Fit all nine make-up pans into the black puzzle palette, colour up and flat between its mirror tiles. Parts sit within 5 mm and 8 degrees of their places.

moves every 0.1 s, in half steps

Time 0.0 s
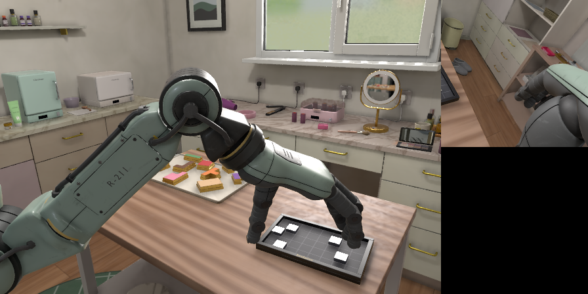C520 R528575359511599511599489499115t519487648i527625649m505626650r484626645e416571348

R497500501
Rm500498500
Ri497500500m500477498r500488501
Ri495500500m501448482r500451492
Ri493500499m502436455r502430465
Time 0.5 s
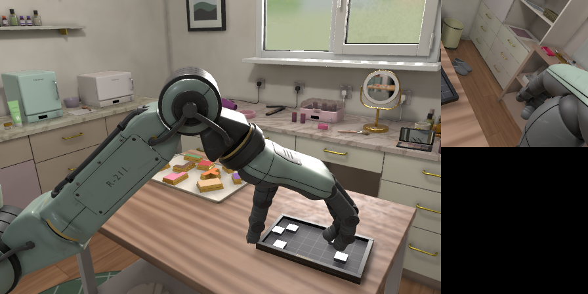C520 R528574358511599512599489499105t519487648i524625649m505598646r484606646e417571348

Rm502455450r503442438
Rm502481465r503474446
Rm501496487r501495471
Rm500499492
hold
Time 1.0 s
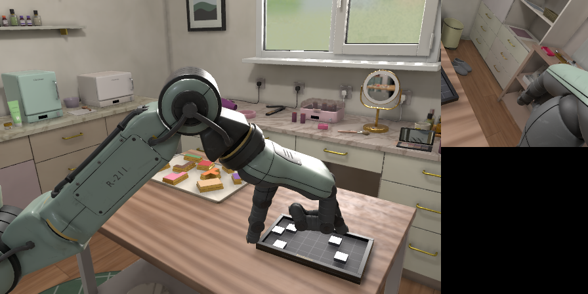C520 R528574358511599512599489499081t520487647i520621650m508553592r487548580e417571348

Rr500500499 B504500504
B513500515
B524501530
R503506514 B534501543
R503506517 B541502549
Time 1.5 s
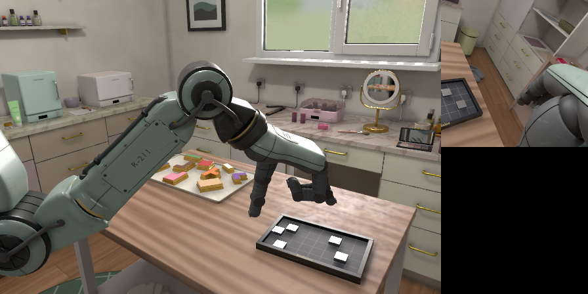C520 R531574383510599513599489509081t520487647i520621650m507552590r487548580e421571359

B544502552
B543502550
B537502544
B528501534
B516501519
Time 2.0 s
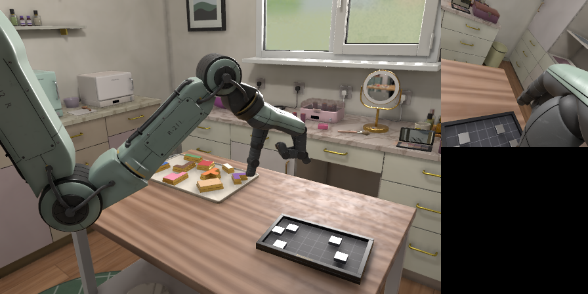C520 R531574424508599513596489525081t520487647i520621650m507553590r487548580e426571384

hold
R498500492
hold
hold
hold
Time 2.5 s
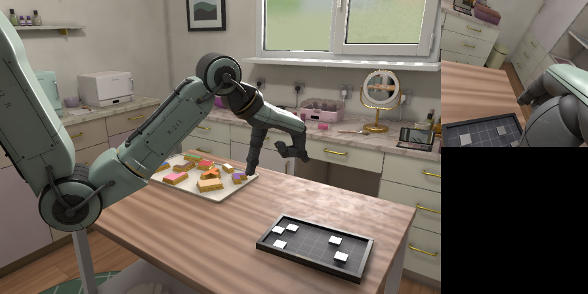C520 R531574425507599514596489526081t520487647i520621650m507552590r487548580e426571386

hold
hold
R497502501
hold
hold
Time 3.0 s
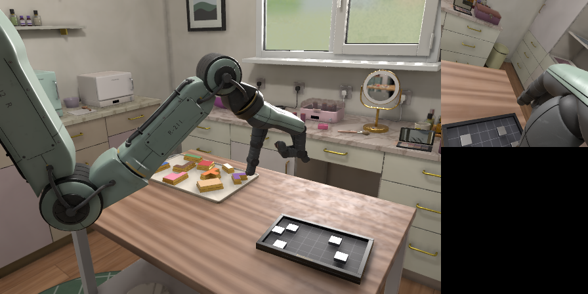C520 R531574425507599514596489526081t520487647i520621650m507552590r487548580e426571386

R495496511498496499500t500503501i500498500
R494492520496492499500t500506501i500495500
R490490539493484500500t500509501i500493500
R486490560489476498500t500510500i500495498
R484490574486470495500t500510500
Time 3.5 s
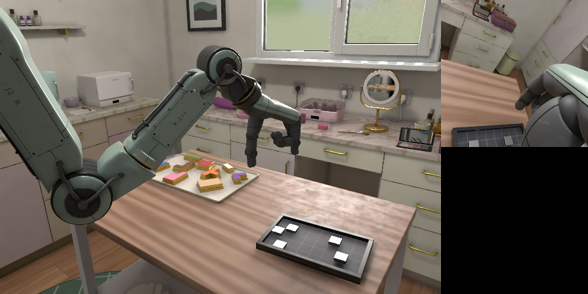C520 R529571434507599509591490540064t520498649i520610650m507552590r487548580e429570389

R482492580485468497500t500510500i500496499
R481492581486468495500t500510500i500493500
R479494580487468494500t500511500i500490500
R481494579487468494500t500511500i500489500
R481494579487466494500t500504500i500494500
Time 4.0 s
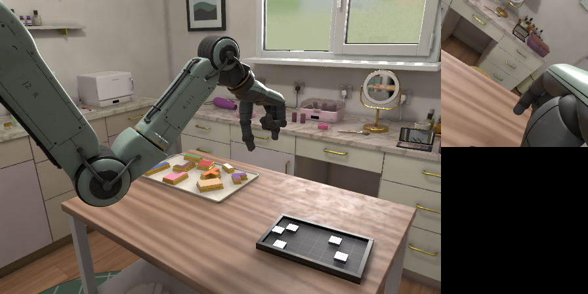C520 R525569455512599498574493567041t520515649i520597650m507552590r487548580e434567398

R481494579488466492500t500503500i500496500
R481496579490466490500t499500500
R479496578490468490500t500508499i500491499m500500497r500500498
R480494576492468490500t500502500i500499500m501500500r500501500
R478494575492468490500t500505500i500496500m501500500r500501500
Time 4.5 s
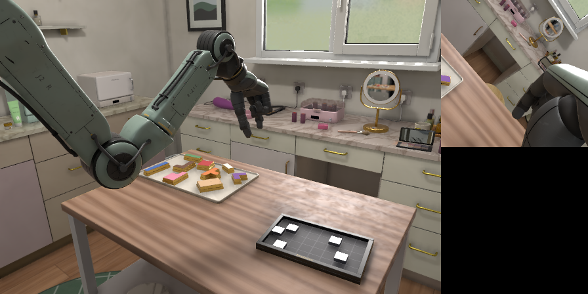C520 R520567476522597493549495587034t520519648i520592649m508552589r487549579e437563408

R478496575492466487500t500498501i500504501m500500501r500500501
R477496576492466487500t500499500
R478496575493468488500t500498500
R479496573495468487500
R479496573496466488500
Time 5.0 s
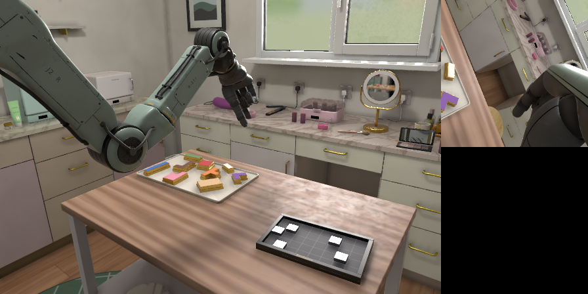C520 R515565496536593495519498598037t519518649i520595650m508552589r487549580e438558418

R479494573497466486500
R481494571497468486500
R480494566499470487500
R482494558498474489500
R486494546500478490500
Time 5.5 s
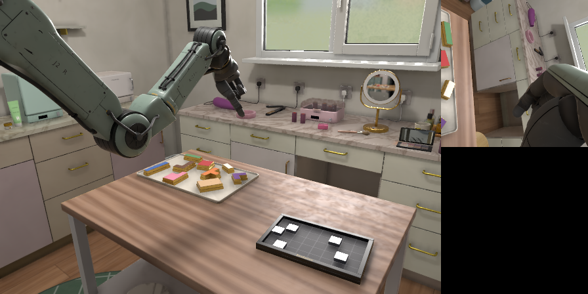C520 R511562514547588504491500600037t519518649i520595650m508552589r487549580e439554426

R488494535500484493500
R492496523501490496500
R494496515501492498500
R496500507
hold
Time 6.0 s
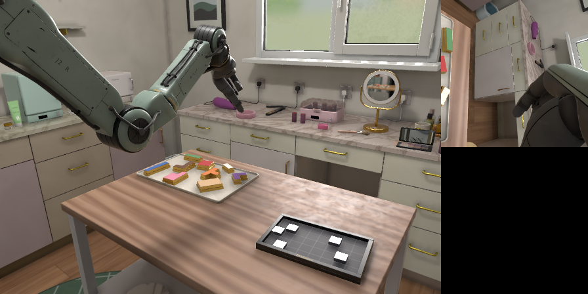C520 R510561518549587509483500599037t519518649i520595650m508552589r487549580e439552428

hold
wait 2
R495506504
hold
R495504504
hold
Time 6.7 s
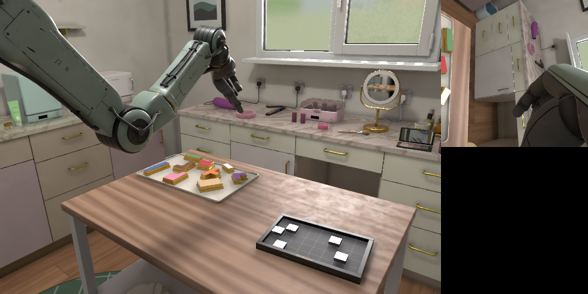C520 R510561518548587509483500599037t519518649i520595650m508552589r487549580e439552428

hold
hold
R496508502
R496516502e526506491
R498528503e527518492
R499536502e527528492
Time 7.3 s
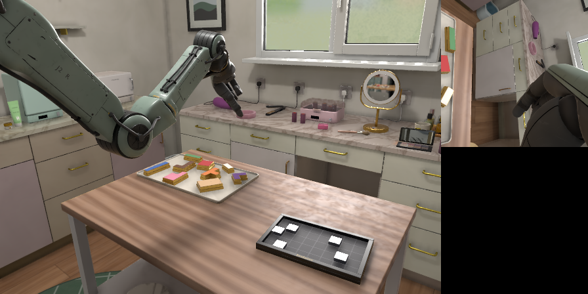C520 R510565518549587509483500599037t519518649i520595650m508552589r487549580e439555428

R499544502e526532491
R496554502e522536489
R496552502e522536489
R496546502e524534492
R498544503e524534492
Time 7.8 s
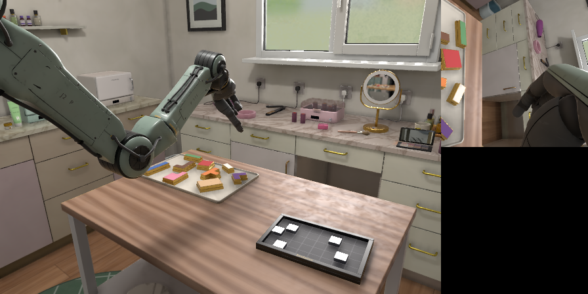C520 R510578518549587509483500599037t519518649i520595650m508552589r487549580e439567428

R499546502e524534492
R499542502e524532492
R496542502e524532492
R496542502e524532492
R496542502e524532492
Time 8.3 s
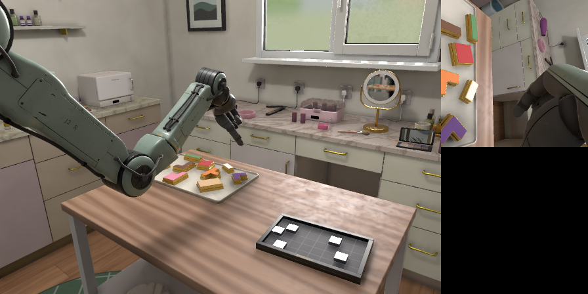C520 R510590518548587509483500599037t519518649i520595650m508552589r487549580e439578428

R499542502e524532492
R499544502e524534492
R497544501e524534492
R496542502e523532494
R496542502e523532494
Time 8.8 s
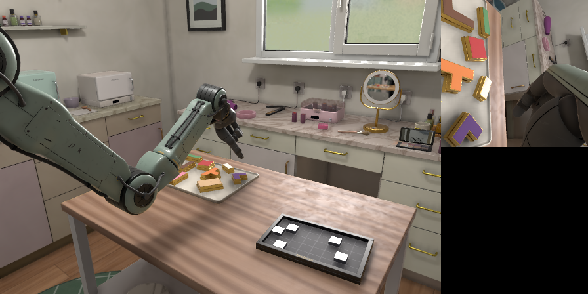C520 R510601518548587509483500599037t519518649i520595650m508552589r487549580e439589427

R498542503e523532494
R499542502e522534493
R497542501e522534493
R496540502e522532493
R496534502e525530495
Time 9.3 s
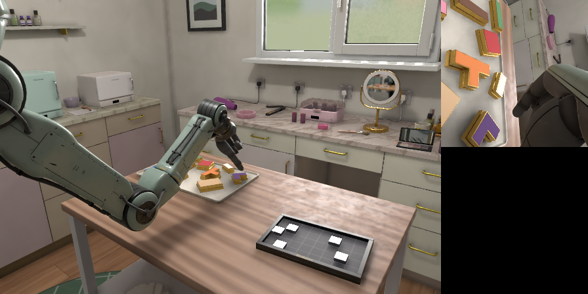C520 R510612518548587509483500599037t519518649i520595650m508552589r487549580e439601428

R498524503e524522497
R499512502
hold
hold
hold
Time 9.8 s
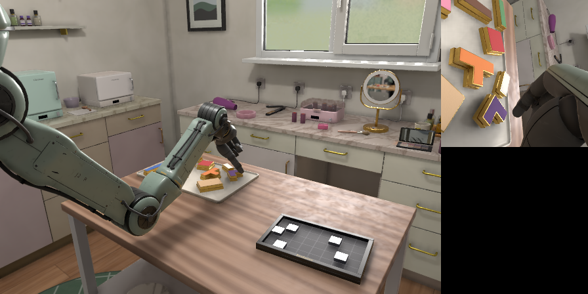C520 R510614518548587509483500599037t519518649i520595650m508552589r487549580e440604428

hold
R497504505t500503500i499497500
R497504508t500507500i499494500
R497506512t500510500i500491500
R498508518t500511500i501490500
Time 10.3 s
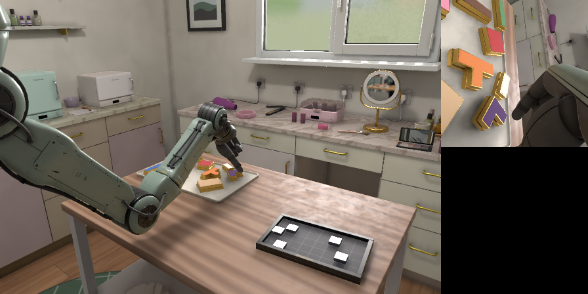C520 R510614519548587509483500599028t519524649i519589650m508552589r487549580e440604429

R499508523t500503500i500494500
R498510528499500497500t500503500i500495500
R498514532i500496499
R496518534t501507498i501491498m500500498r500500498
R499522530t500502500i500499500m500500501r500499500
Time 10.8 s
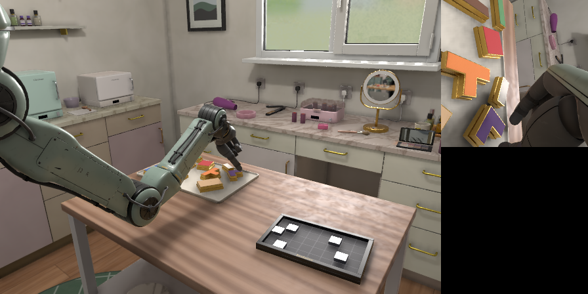C520 R510617527549587508483500599016t520531648i520579649m508552589r487549579e440601433

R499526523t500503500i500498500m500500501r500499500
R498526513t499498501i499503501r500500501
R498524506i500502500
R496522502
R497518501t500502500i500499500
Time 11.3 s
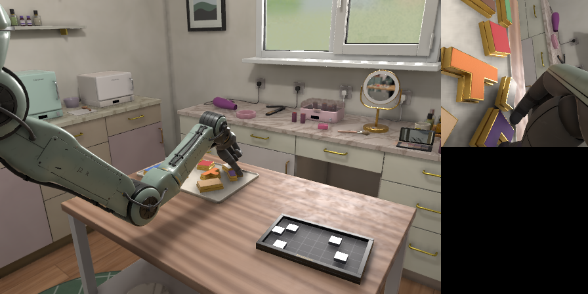C520 R510623530549587508483500599016t519531649i520581650m508552590r487548580e439601433

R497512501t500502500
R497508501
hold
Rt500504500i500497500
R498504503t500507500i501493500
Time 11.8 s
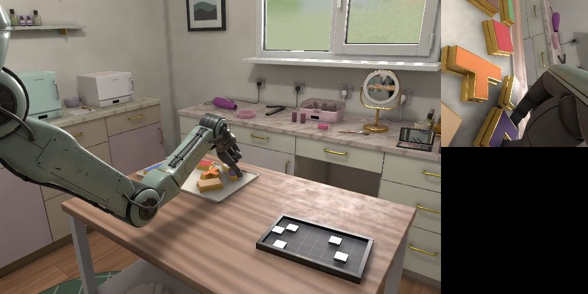C520 R510624530549587508483500599011t520535649i521578650m508552590r487548580e439601433

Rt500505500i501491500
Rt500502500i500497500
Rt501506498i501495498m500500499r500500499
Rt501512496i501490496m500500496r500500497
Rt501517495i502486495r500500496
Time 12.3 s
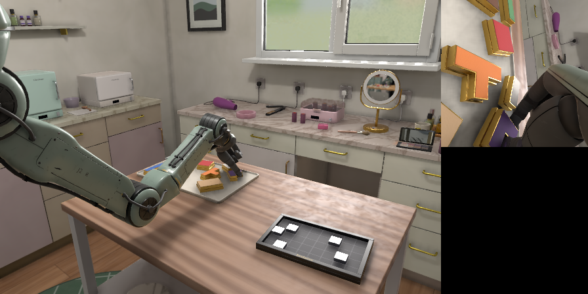C520 R510624530549587508483500599007t520538649i521575650m508552588r487548578e439601433

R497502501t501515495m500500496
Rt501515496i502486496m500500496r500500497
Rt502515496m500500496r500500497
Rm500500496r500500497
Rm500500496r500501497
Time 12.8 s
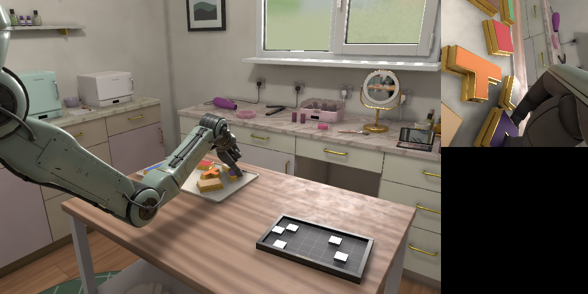C520 R510624530549587508483500599006t519539648i521575650m508553581r487548573e439601433

Rm500500496r500501497
R497496501
R497484501m500501497r500501497
R502472489500504500500
R512462467500510500500
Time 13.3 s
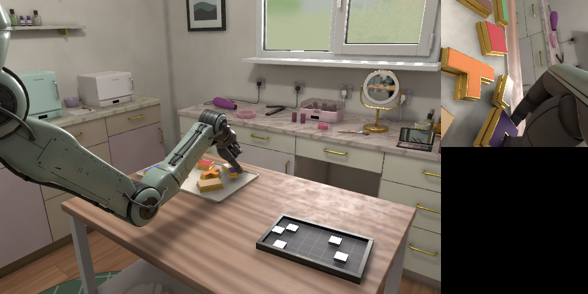C520 R511620528550586508485500599006t519539648i521575650m508554576r487550568e439601433

R522462442500516500500r500502499
R531472422500520500500
R536484411497524501500
R538488408497526501500
R537494407498526499500
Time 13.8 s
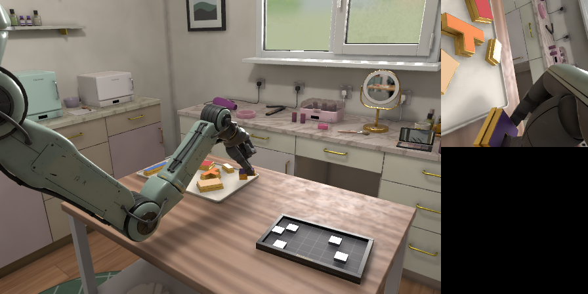C520 R521613505550587498506499600006t519539648i521575650m508554576r486552568e441606425

R538498405498526499500
R540500406497526501500
R540500406498526499500
R540502406498526499500
R538504408498526499500
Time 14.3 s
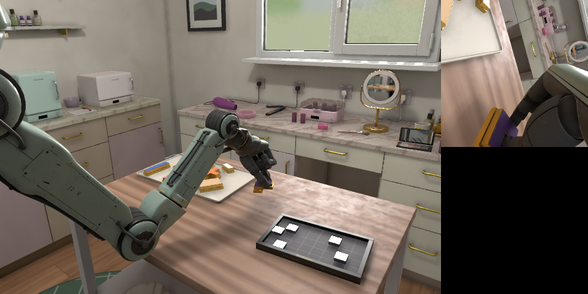C520 R532612478548586486529499596006t519539648i521575650m508554576r486552568e442611414

R538506408497526501500
R538510408497526501500
R535512413498524499500
R532512420498522499500
R528512434498518499500
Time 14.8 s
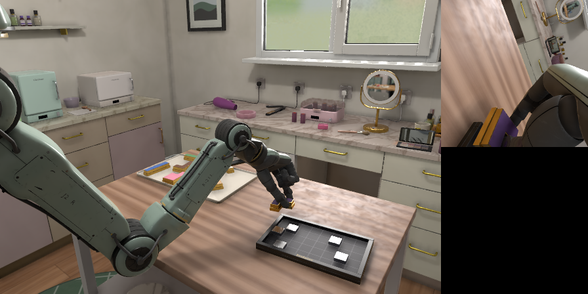C520 R543614454544586475550500587006t519539648i521575650m508554576r486552568e443613405

R520514449498514499500
R514514466498510499500
R507512483500506500500
R503510492
R498506499
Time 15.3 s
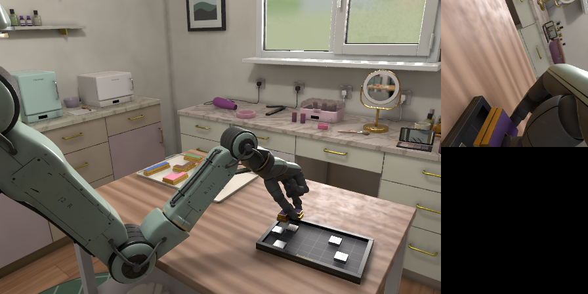C520 R546617446542587473556499583006t519539648i521575650m508554576r486552568e443615402

R496504502498500499500
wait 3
R498500503
hold
R498500503
hold
hold
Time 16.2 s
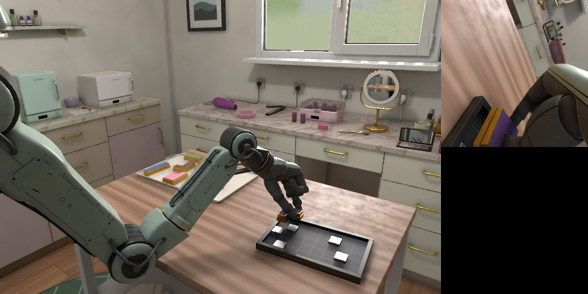C520 R546617446542586472556500583006t519539648i521575650m508554576r486552568e442615402

R498506503501500503500
R499510504
R499516504496500502500
R498520503493500500500
R498516503
